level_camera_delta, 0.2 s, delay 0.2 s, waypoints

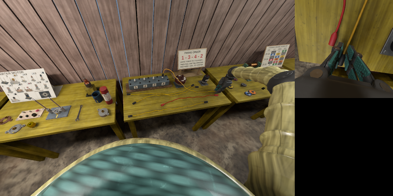R 715 720 697, -4 100 2, -9 -2 100, 16. Base. Camera 1547, 0 77 64, 100 0 0

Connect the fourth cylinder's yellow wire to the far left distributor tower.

R486465503504505514485 B500500501
